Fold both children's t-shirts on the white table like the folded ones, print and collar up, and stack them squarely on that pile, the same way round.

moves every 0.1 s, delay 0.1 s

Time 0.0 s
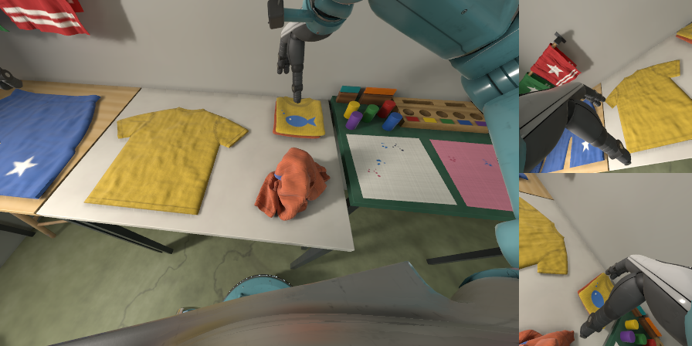C557 R514550348500600500481500598096t515488623i521606624m504606625e587528312 L404533302500600500519500402096t515512623i521394624m504394625e366522233 E489557

hold
B501503499
B502510496
B504519491
B506529487
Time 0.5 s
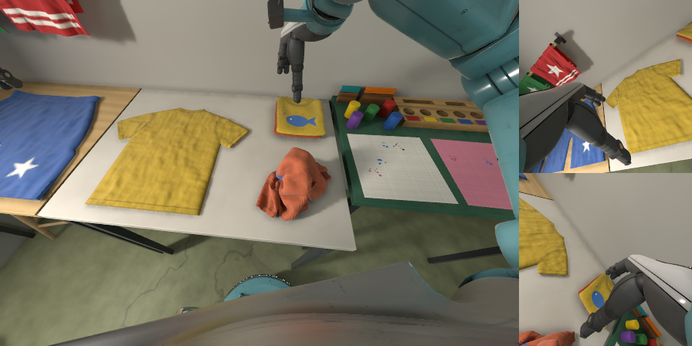C557 R514550348500600500481500598096t515488623i521606624m504606625e587528312 L404533302500600500519500402096t515512623i521394624m504394625e366522232 E489557

B508538484
B510545481
B512552477
B513557475
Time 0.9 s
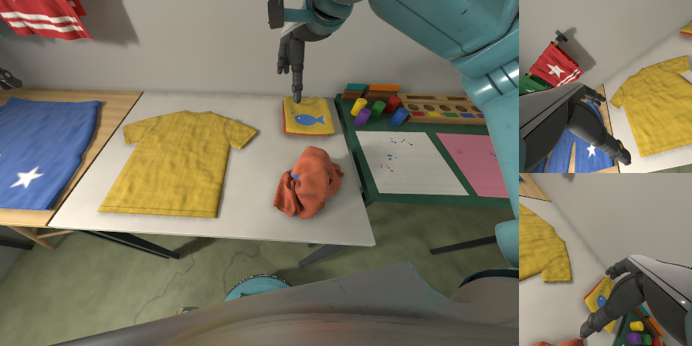C557 R514550348500600500481500598096t515488623i521606624m504606625e588528313 L404533302500600500519500402096t515512623i521394624m504394625e368522232 E489557

B514561473
B514564472
B515565471
B515565471
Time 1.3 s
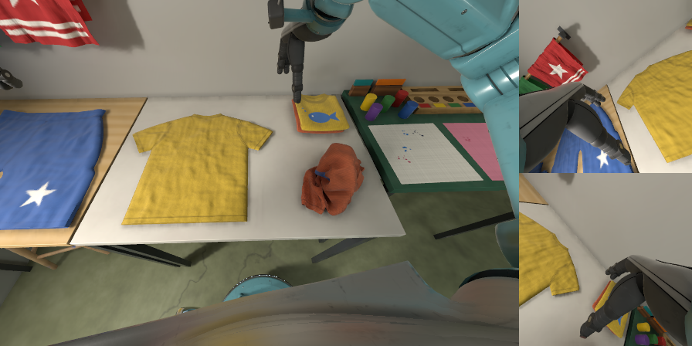C557 R514550348500600500481500598096t515488623i521606624m504606625e589528313 L404533302500600500519500402096t515512623i521394624m504394625e369522231 E489557

B515563472
B514560474
B512555476
B511550478
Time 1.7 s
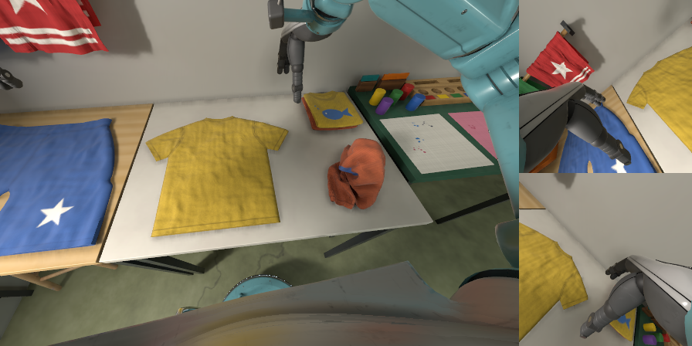C557 R514550347500600500481500598096t515488623i521606624m504606625e589528313 L404533302500600500519500402096t515512623i521394624m504394625e369522232 E489557

B510543480
B508536484
B506527488
B504518492
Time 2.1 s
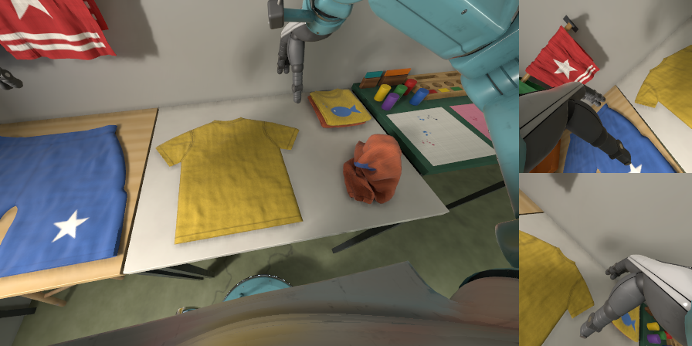C557 R514550347500600500481500598096t515488623i521606624m504606625e588528312 L404533302500600500519500402096t515512623i521394624m504394625e367522232 E489557

B501508496
hold
hold
hold
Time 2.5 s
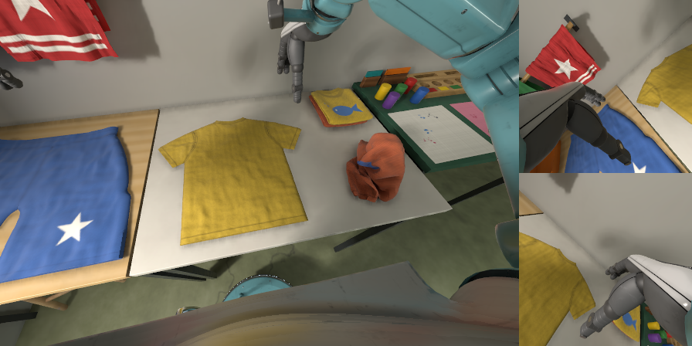C557 R514550348500600500481500598096t515488623i521606624m504606625e586528312 L404533302500600500519500402096t515512623i521394624m504394625e365522233 E489557

hold
hold
hold
E503500
E518501
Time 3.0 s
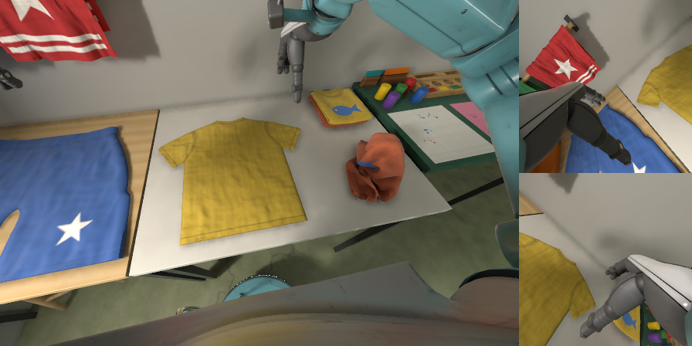C557 R514550348500600500481500598096t515488623i521606624m504606625e587528312 L404533302500600500519500402096t515512623i521394624m504394625e366522233 E489557

E537502
E546503
E536502
hold
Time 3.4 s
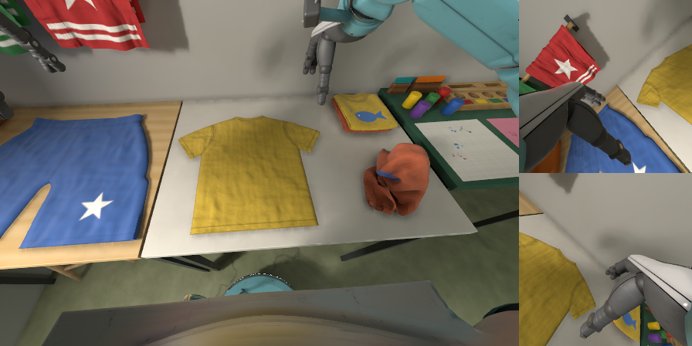C557 R530550344500600500495500600096t515488623i521606624m504606625e597528298 L415533315500600500505500400096t515512623i521394624m504394625e367522252 E497557

hold
hold
hold
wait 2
R496502496500496500500t500502501i500498501m500498500 L502503504500503500500t500498501i500502501m500502500
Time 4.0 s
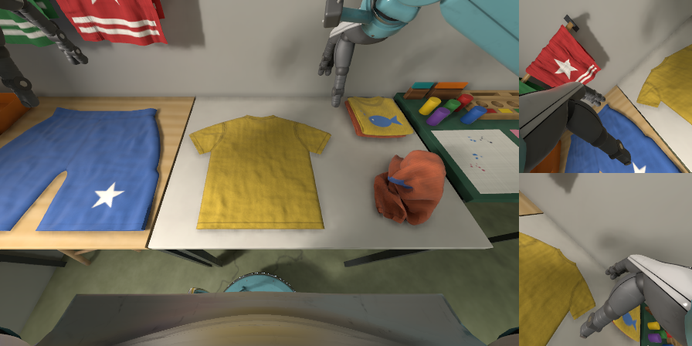C557 R535550343500600500500500600096t515488623i521606624m504606625e600527294 L419533319500600500500500400096t515512623i521394624m504394625e368522258 E500557

R493503493500492500500t500507501i500493501m500492500 L505506508500505500500t500493501i500507501m500508500
R491504491500490500500t500511501i500489501m500488500 L506509510500507500500t500489501i500511501m500512500
R489506489500489500500t500512501i500487500m500488500 L507510511500508500500t500488500i500513500m500512500
R487507488500488500500t500512500i500489500m500488500 L507511512500508500500t500488500i500511500m500512500
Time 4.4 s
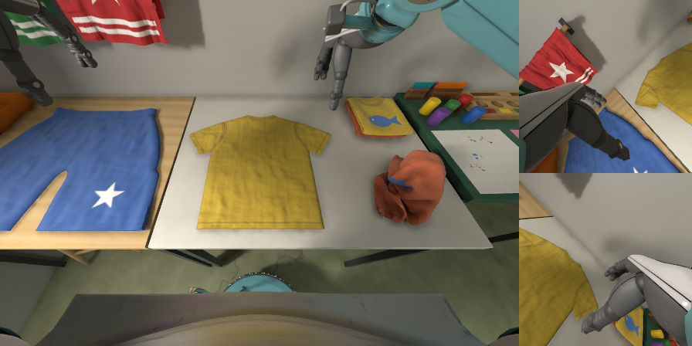C557 R532551340500600500490500600089t515495624i521598626m504599625e600529294 L421535322500600500494500400089t515505624i521402626m504401625e368523259 E500557

R486508487500487500500t500512500i500489500m500488500 L507513513500508500500t500488500i500511500m500512500
R485509486500487500500t500511500i500488500m500488500 L508515514500509500500t500486500i500512500m500512500
R483510485500486500500t500512500i500488500m500488500 L509516514500510500500t500487500i500512500m500512500
R481512484500484500500t500501500i500498500m500497500 L509517515501511500500t500497500i500501500m500501500
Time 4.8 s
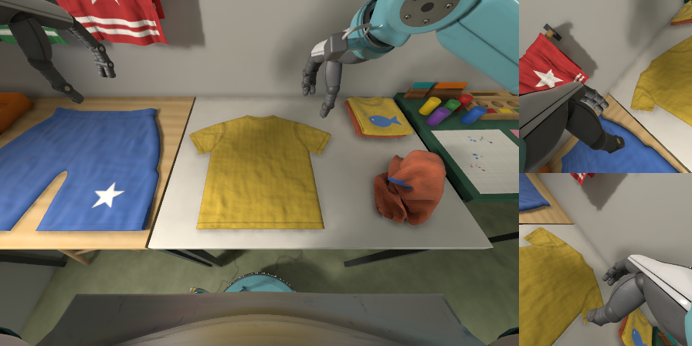C557 R527555334500600500472500596060t515509625i521584626m504584625e601531294 L424540327500600499481499402060t515491624i521416625m504416625e369525262 E500557

R480514483499484500500t500508499i500496499m500497499 L508519516501511499500t500488499i500507499m500504499
R478515482499484501500t500499500i500497500m500498500 L509521516500511499500t500499500i500504500m500504500
R477516481500483501500t500504500i500495500m500495500 L509522517500512500500t500497500m500505500
R476517480500482500500t500503500i500499500m500499500 L510524517500512500500t500499500m500501500
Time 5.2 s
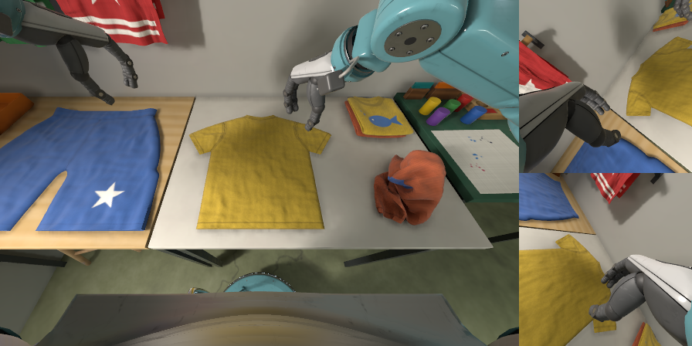C557 R518560327500600500450500587047t515516624i521577625m504578625e599535295 L428549334500600500465500406041t515480624i521425625m504422625e370528265 E500557

R475518479500482500500t501517497i500491498m500496499 L510525517500512500500t501485497i500509498m500503499
R474519479500482500500t500501500i500499500m500499500e490509505 L509526517501512500500t499500500i501500500m500501500
R473520479500482500500t500504500i500497500m500497500 L509526518501513500500t500503500i500498500
R473520479500482500500t499494501i500504501m500500501 L508527518500513500500
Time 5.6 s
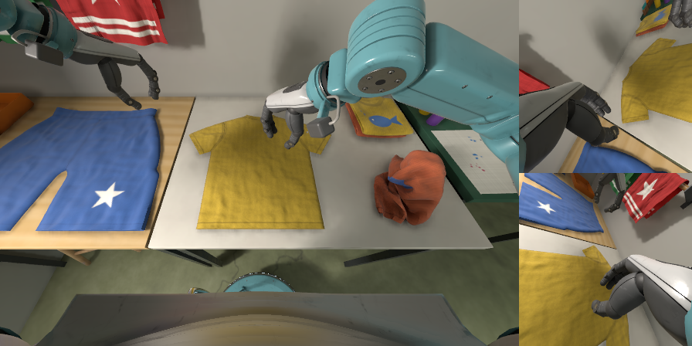C557 R507568318500600500429500570032t516525623i521570624m504574625e595540297 L432559341500600500449500414030t516473623i521430624m504426625e373532270 E500557

R472521479499482500500 L509528517500512500500
R472521479499483501500 L509528516500512500500e509508512
R472521478500483501500 L508527516501512500500
R473521479500484500500 L508527516501513500500
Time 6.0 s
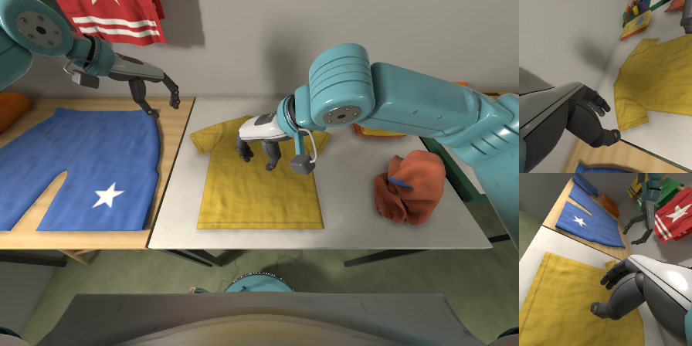C557 R495577309500600500413500549039t515520624i521574625m504574626e588545299 L436571349500600499433499425040t515480624i521426625m504425625e377537275 E500557

R473523480500485500500 L508529515500515500500
R472524480500486500500 L507529515500515500500
R472524480500487501500 L506529514500514500500
R472523481500488501500 L506528513501514500500
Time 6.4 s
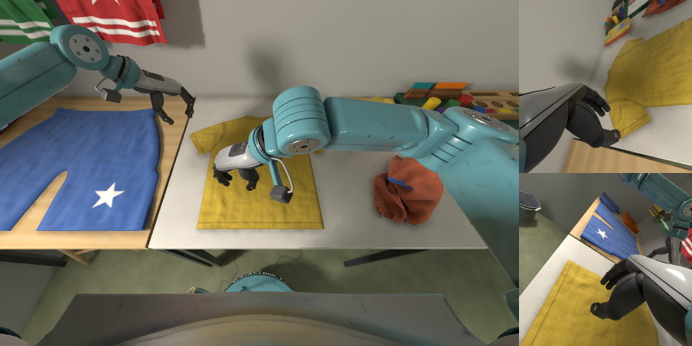C557 R483587300501600500404500528040t515519624i521574625m504574626e578552302 L439584356500600500419500441040t515480624i521426625m504425625e383542282 E500557

R474523482500489500500 L506527513501513500500
R475522483500489500500 L505526512500512500500
R477520484500490500500 L504525510500511500500
R479519485500491500500e480508500 L504522509501509500500
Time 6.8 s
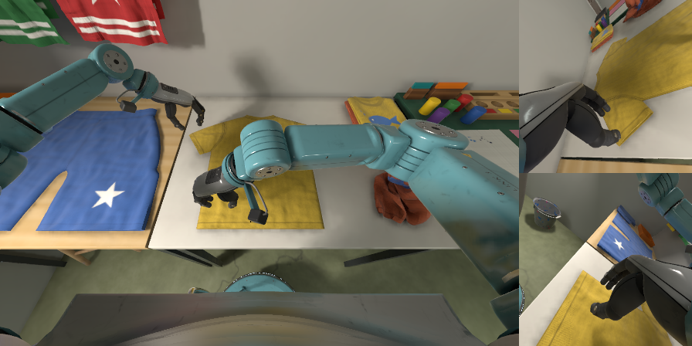C557 R472597292500600500401500510040t515519624i521574625m504574626e567558302 L441595361500600500409500458040t515480624i521426625m504425625e391548288 E500557

R482517488500493501500e482506499 L504520508501508500500
R489510493500496501500 L502512505500505500500
hold
hold
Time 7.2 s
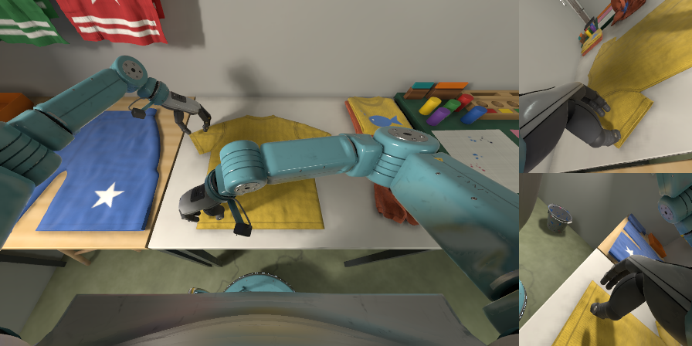C557 R464603287500600500400500500040t515519624i521574625m504574626e560561301 L443603364501600500405501469040t515480624i521426625m504425625e398552292 E500557

R500500500
R500501500 L500501500
R500504500 L500505500
R500508500 L500509500
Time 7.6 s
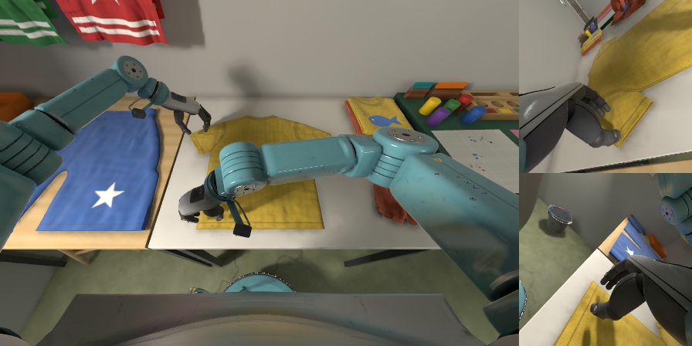C557 R464604287500600500400500500040t515519624i521574625m504574626e559561301 L443604364501600500405501469040t515480624i521426625m504425625e398552292 E500557

R500511500 L500511500
R500511500 L500510500
R500506500 L500506500
hold
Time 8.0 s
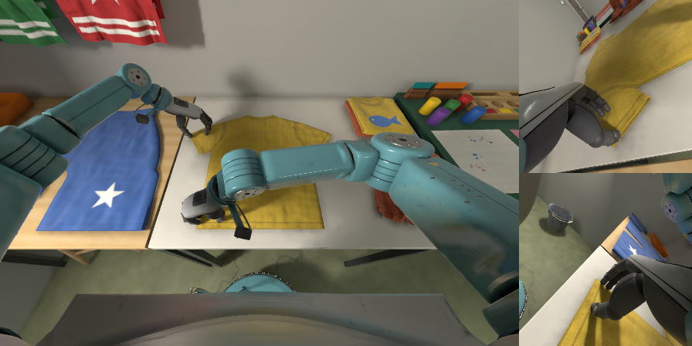C557 R464608287500600500400500500040t515519624i521574625m504574626e560563300 L443608364501600500405501468040t515480624i521426625m504425625e399554292 E500557

R500500500
hold
L500501500
R500501500
R500502500 L500502500
R500503500 L500503500
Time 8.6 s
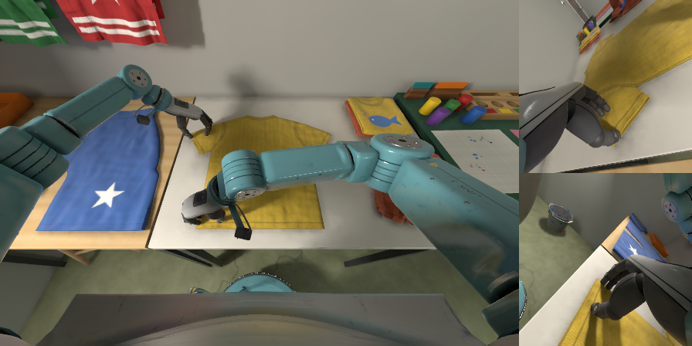C557 R464608287500600500400500500040t515519624i521574625m504574626e560563300 L443608364501600500405501468040t515480624i521426625m504425625e399554292 E500557

R500503500 L500503500
R500503500 L500503500t500500501
L500504500
Rt501500500
hold
R500503501 L500503500
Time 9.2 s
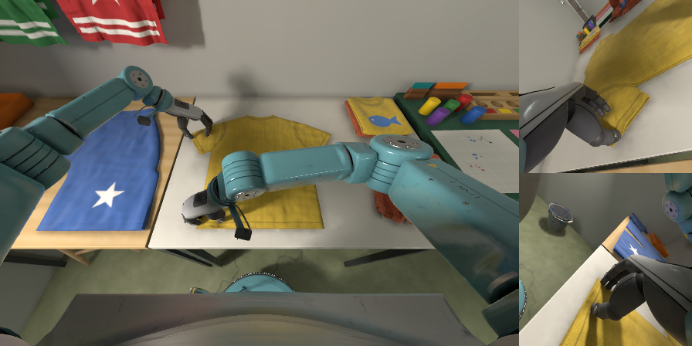C557 R464609287500600500400500500040t515519624i521574625m504574625e560564300 L443609365500600500405500468040t515481625i521426625m504426625e399554292 E500557

hold
Rt501501501 Lt499500500i500500501
hold
Rm500501500
hold
Rt501504500i500498500m500497500 Lt500497500i500505500m500502501
R502503500t500506500i500495500m500495500 L500503500t500495500i500507500m500505501
R503503500m500495500 L501503501i500507499m500505500
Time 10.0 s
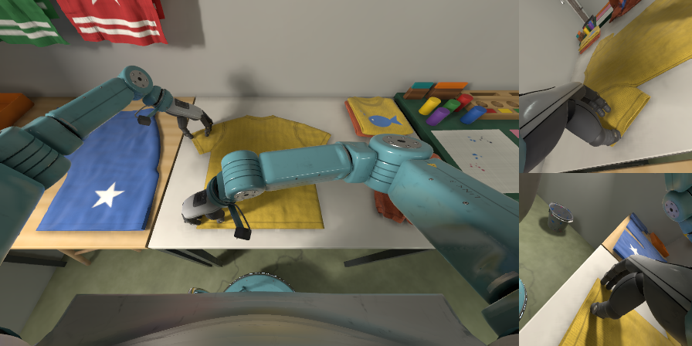C557 R464609287500600500400500500039t515520625i521573625m504573625e559564300 L443609365501600500405501468038t515480625i521428626m504426626e399554292 E500557

R503503500t500506500i500495500m500495500 L502504501t500495500i500508500m500506500
R503503501t501506499i500495500m500495500 L502503501t500495500i500507500m500506500
R503502501t501506499m500495500 L502503500t500495500i500506500m500505500
Rt501506500i500495500m500495500 L502504500t500495500i500508500m500506500
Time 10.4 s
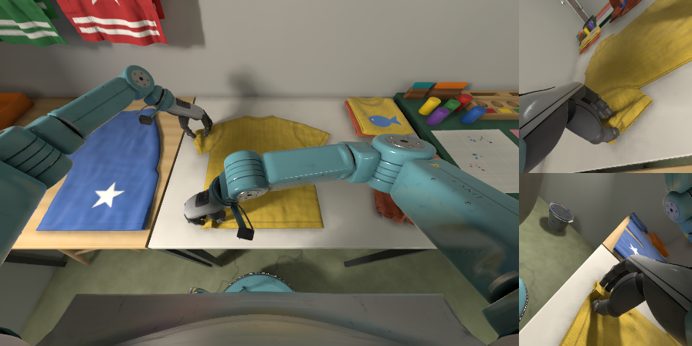C557 R466609287500600500400500500027t515525625i521567625m504567625e561564300 L444609365501600500405501468025t515475625i521436626m504434626e400554293 E500557

R502502500t500504500i500495500m500495500 L502504501t500494500i500507500m500506500
R503502500t500504500i500495500m500495500 L502503501t501494500i500507500m500505500
R503503500t500505500i500495500m500495500 L502504501t500494500i500508499m500506500
R503503501i500495500m500495500 L502504501t500494500i500508499m500505500
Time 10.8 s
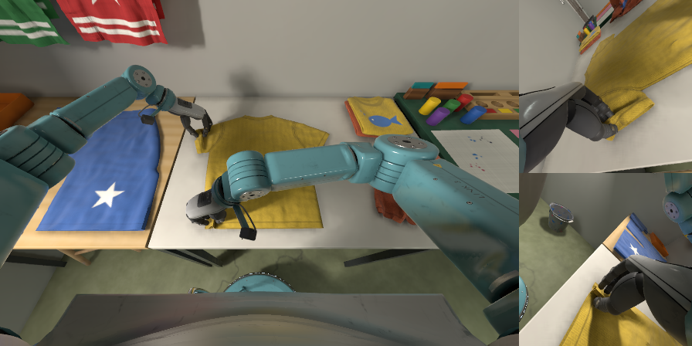C557 R466609287500600500400500500015t515531624i521561625m504561625e562564300 L445609365501600500405501468012t515469625i521444626m504441625e401554293 E500557

R503503501t500504500i500495500m500495500 L502503500t500494500i500508499m500505500
R503503501t500505500i500495500m500494500 L502503501t500494500i500506499m500505500
R503503500t500505500i500495500m500494500 L502504501t501493500m500505500
R503503500t500505500i500494500m500494500 L502504501t501497499m500506500
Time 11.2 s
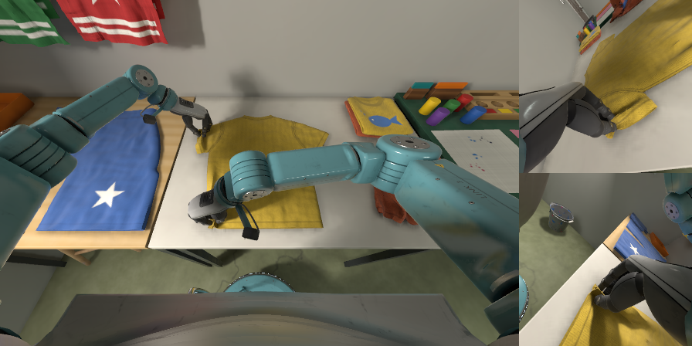C557 R468609287500600500400500500006t515535625i521556626m504555626e563564300 L446609366501600500405501468001t514465625i521450626m504447626e401554294 E500557

R502503501t500506499i500494499m500494499 Li500503499m500506500
R502503501t501506499i500493498m500493499 L500504500t501487496i499506498m500503498
Rt501508498m500496498 Lt503473491i498513494m500505496
R501503501t503521492i498486494m501493495 L499503500t505462484i497520490m501508494
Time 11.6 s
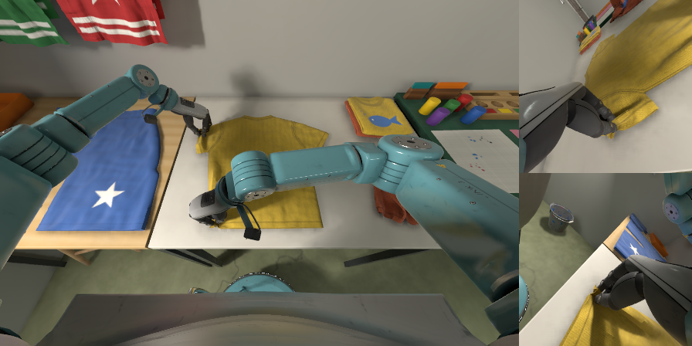C557 R468609287499600500400499500001t514536625i522552626m504551627e564564300 L447609366501600500405501468000t514465625i521452625m504450626e402554294 E500557

Rt504532485i497478490m501489493 Lt505460481i497523488m501510494
Rt505536483i497476488m501487493
Rt505535483
hold
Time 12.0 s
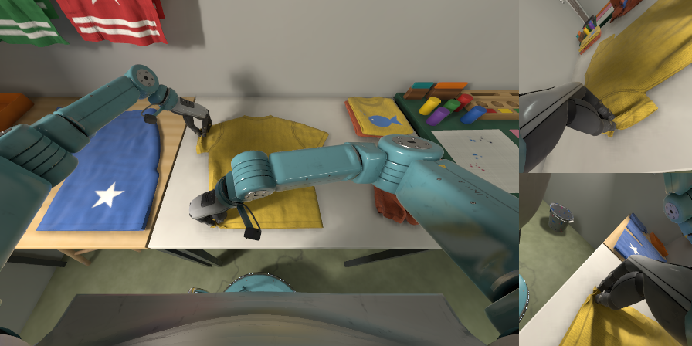C557 R468609287500600500400500500000t515537625i522551626m503550625e564564300 L446609366501600500405501468000t515463625i521451625m506450625e402554294 E500557

Ri497476488
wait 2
R501500500 L501494500500502501500
R501497500 L503485500500503501500
R502495500 L506479500500503500500
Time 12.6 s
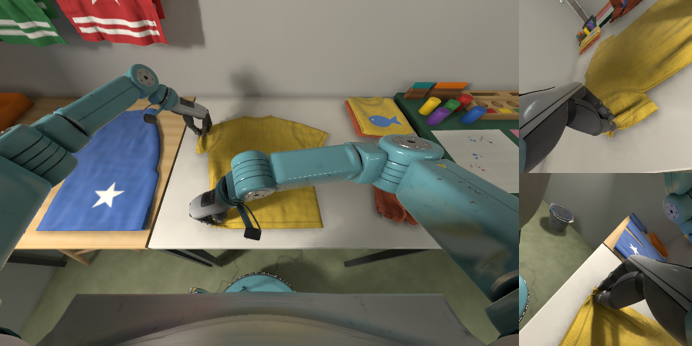C557 R468609287500600500400500500000t515537625i521551626m503549625e564564300 L447608365500600500405500469000t515463625i521451625m506450625e402554294 E500557

R502494500 L509478500500503500500
R503494500t505535482 L512479500500504500500
R503494500 L515480500500504500500
R504494500 L517481500500503500500
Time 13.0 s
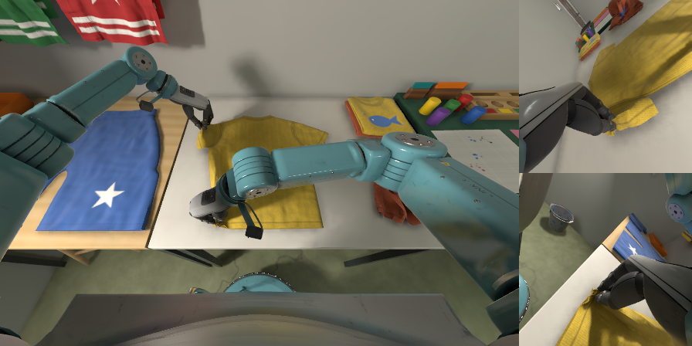C557 R469606287500600500400500500000t515538625i521551626m503548625e565562300 L450599365500600500403500474000t515463625i521451625m506450625e403550296 E500557

R504494500 L519483500500503500500
R505495500 L522485500500503500500
R505496500500499499500 L523487500500503500500
R506496500 L525489499500504500500
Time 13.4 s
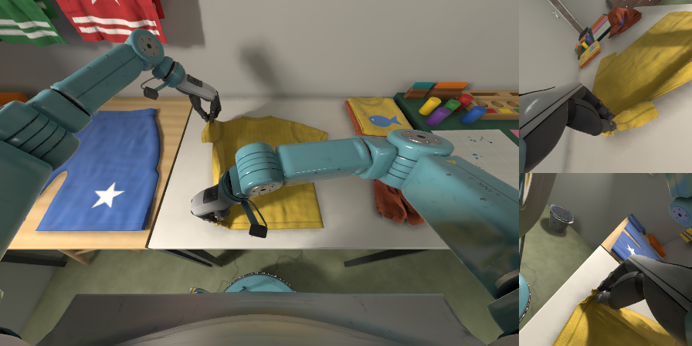C557 R471604287500600500400500500000t515538625i521551626m503548625e566561301 L458591365500600500402500479000t515463625i521451625m506450625e407547298 E500557

R506496500 L526491499500504500500
R506497500 L527494500500503500500e517493507
R506498500 L527496500500503500500
R506499500 L528498500500503499500
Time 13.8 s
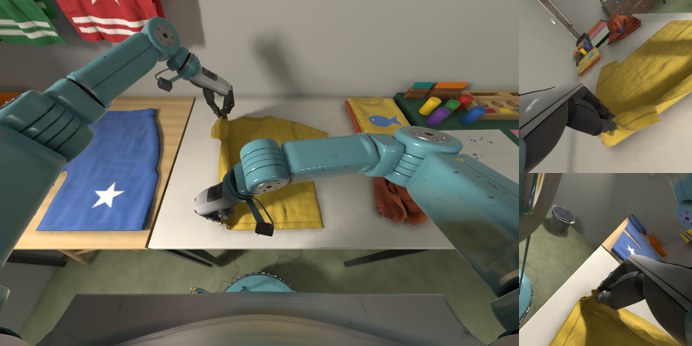C557 R474602287500600500400500499000t515538625i521551626m503548625e568560301 L469587365499600500401499484000t515463625i521451625m506450625e414545301 E500557

R505499500 L526500499500503500500
R503500500 L516501499500502500500
hold
R500500500 L500501500
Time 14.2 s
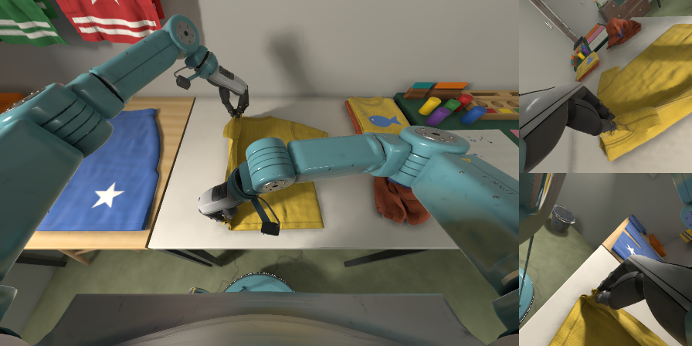C557 R476602287500600500400500499000t515538625i521551626m503548625e570560301 L479587365500600500401500488000t515463625i521451625m506450625e421544304 E500557

hold
hold
hold
hold
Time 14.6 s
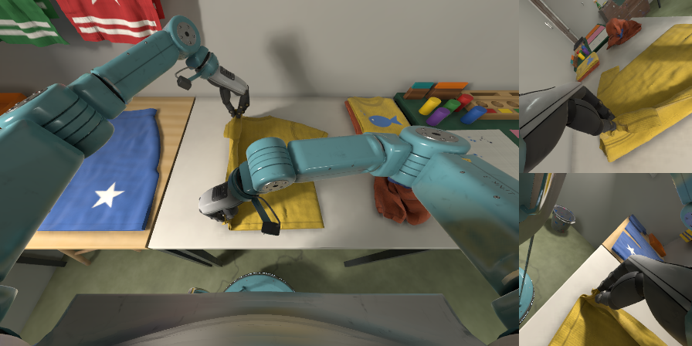C557 R476602287500600500400500499000t515538625i521551626m503548625e570560301 L480587365500600500401500488000t515463625i521451625m506450625e421544304 E500557

hold
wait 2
R503499500500501501500 L511500500500502500500
R505499500 L521502500500503500500
R506500499 L526505500500504500500
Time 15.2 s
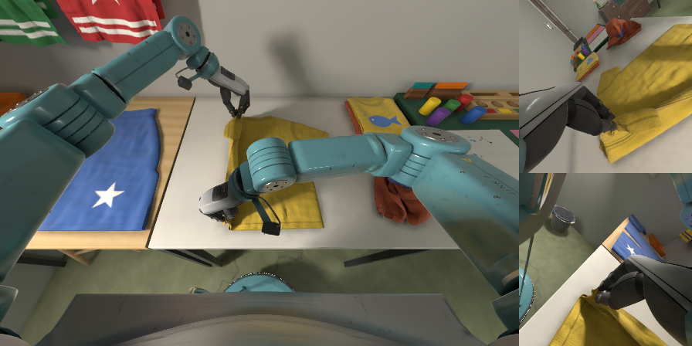C557 R476602287500600500400500500000t515538625i521551626m503548625e571560301 L481587365500600500401500489000t515463625i521451625m506450625e423544304 E500557

R505502499499500500500 L524509500500503500500
R505503500 L522512500500503500500
R505503500 L521514500500503500500
R504504500 L518516499500504500500
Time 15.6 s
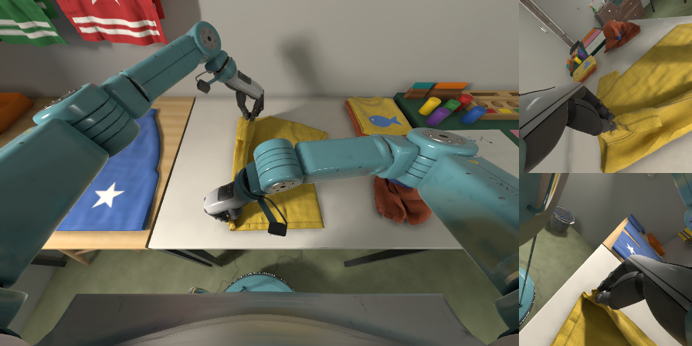C557 R478602287500600499400500500000t515538625i521551626m503548625e574560300 L492591365500600500400500494000t515463625i521451625m506450625e433545305 E500557

R503504500 L515517499500504500500
R503505500 L513519500500503500500
R502505500 L511520501500503500500
R502506500 L507521501501503500500
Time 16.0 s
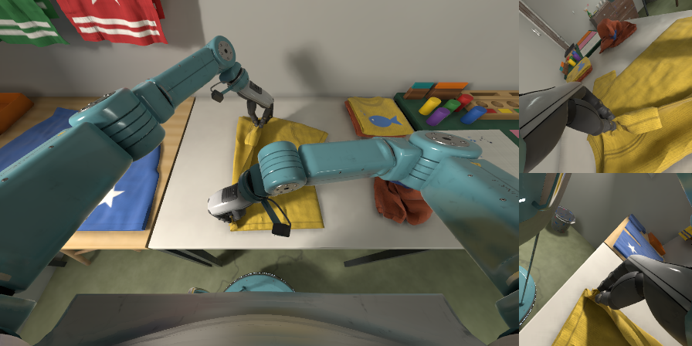C557 R480604287500600499400500500000t515538625i521551626m503548625e576561299 L498598365500600499400500499000t515463625i521451625m506450625e444546305 E500557

R501506500 L504519499501503500500e534496495
L501513498500502501500e527495495
Le513497498
hold
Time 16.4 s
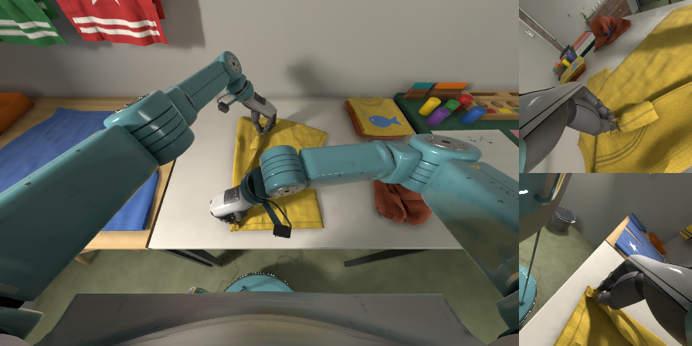C557 R480606287500600500400500500000t515538625i521551626m503548625e576562298 L501606364500600500400500503000t515463625i521451625m506450625e457545303 E500557

hold
hold
hold
hold
R501500500t504531485i498480490m502493495 Lt504467484i497520490m499507495e492503502
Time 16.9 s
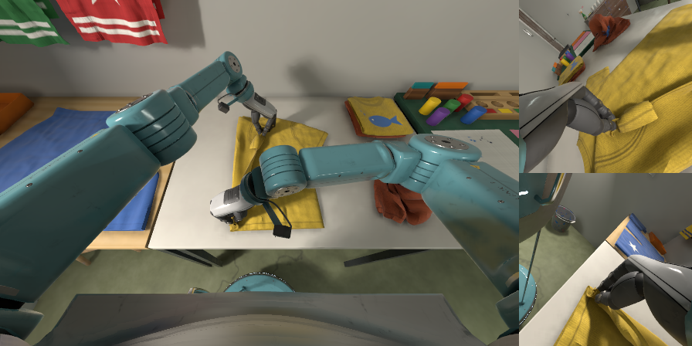C557 R480606287500600499400500500000t515538625i521551626m503548625e576562298 L500606364500600500400500503000t515463625i521451625m506450625e457545303 E500557

R503499500t502512494i500496497m501506499 L501499500t502486494i500501499m499495499e486505503
R504499500t500489500i500515501m501521501 L501499500t500510499i500483500m498482500e494502501
R504499500t500480501i499517500m500524501 L502499500t500520500i500477500m498477501e506497499
R504498500t500478501i499523499m500521501 L502498500t501524500i499476499m499480500
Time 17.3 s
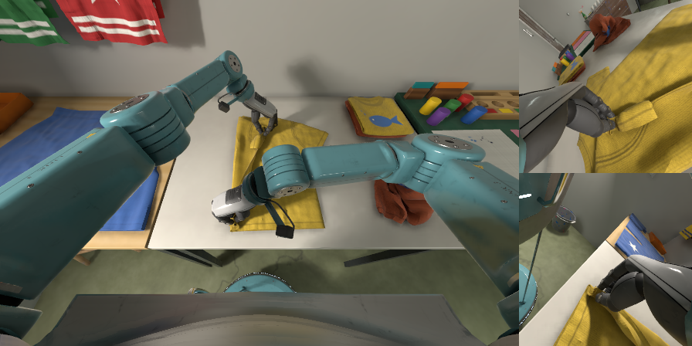C557 R482605286500600499400500500008t515536624i521557626m504560625e577562298 L501605364500600500400500503007t515463624i522443626m505439625e454546303 E500557

R503498500t500487500i500514499m500510500 L501497500t500514500i499486499m499490500
R503498501t500496499i500507499 L501497500t500504500i499496500m500497500
R504497501i500501500m500499500 L502497500e494501501
R504495500m500499500 L502495499t500499500e489502502
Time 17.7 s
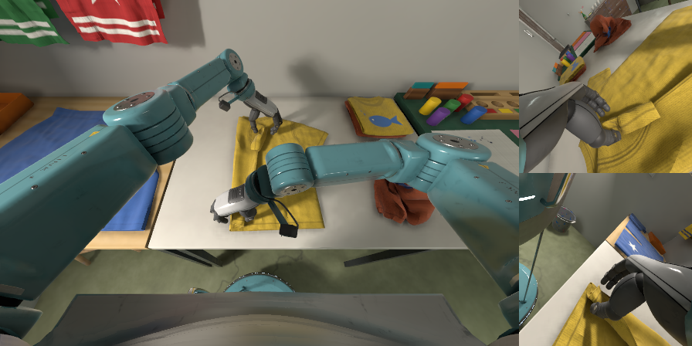C557 R483605287500600499400500500041t515519624i521575625m504575625e579561298 L501604364499600500400499503042t515482624i521425625m504425625e456545303 E500557

R504493500 L502494499e486501502
R504490500 L501490498e485500503
R505488500 L502488497e484499502
R505485500 L502485496e483497503
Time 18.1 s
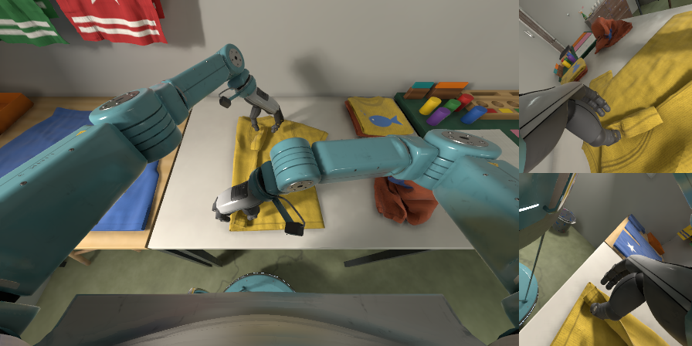C557 R485601287499600500400499500041t515519624i521574625m504574625e580559298 L502601364499600500400499503040t515481624i521426626m504425625e451545304 E500557

R505483499 L501483495e484495503
R503482500 L501483495
R502484500 L501483496
R502490500 L501490497
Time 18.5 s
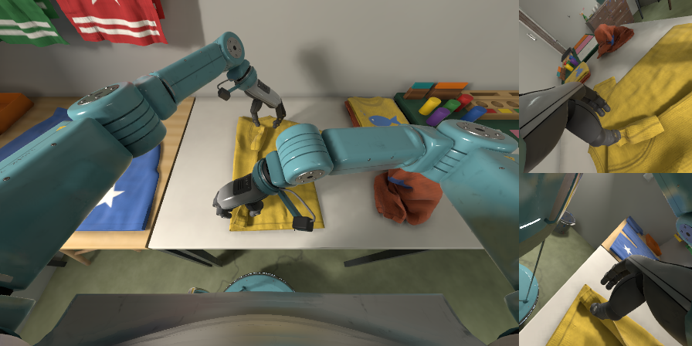C557 R487594287500600500400500500041t515519624i521574625m504574625e582555299 L503594362499600500400499503040t515481624i521426626m504425625e444544305 E500557

hold
R500500500 L500500500
hold
Rt500502500i500498500m500497500 L499500500t500497500i500503500m500503500
R497502500t500508500i500492500m500491500 L494502499t500492500i500509500m500508500
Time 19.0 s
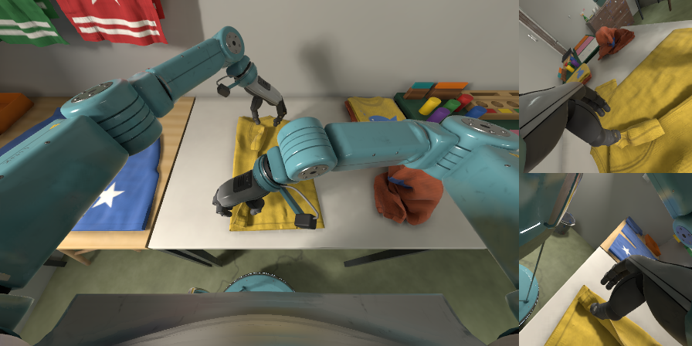C557 R487592287500600499400500500041t515519624i521574625m504574625e582554300 L503592361500600500400500503040t515481624i521426626m504425625e443543305 E500557

R495504501t500511500i500489500m500488500 L489504499500499499500t500488500i500513500m500512500
R493506501t500511500i500489500m500493500 L485506498t500489500i500506500m500511500
R493507501t500505500i500495500m500494499 L484508497500499500500t500496500i500506500m500505500
R493509501501500500500t500503500i500496500m500497500 L486510497500498500500t500497500m500503500
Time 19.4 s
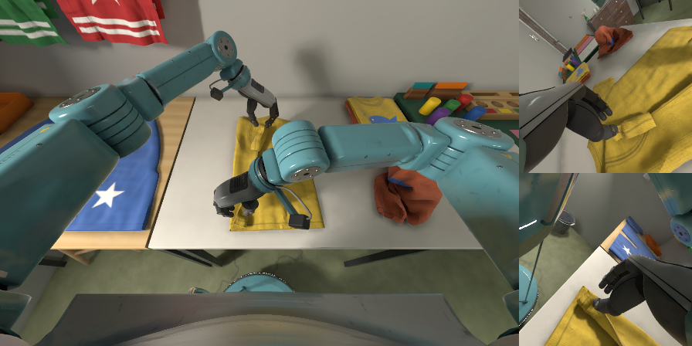C557 R485594287500600499400500500019t515530624i521563625m504564626e580555300 L498594361500600500400500502018t515469624i521436626m504437625e437545305 E500557

R494512501t500502500 L487512498t500495498i500507498m500502499
R495514501t500502499i500497499m500499499 L490514498500499500500t500499500i500501500m500501500
R496514500t501511497i500492498m500496499 L494515498t500499500
R498515501t499500500i501500500m500499500 L496516499
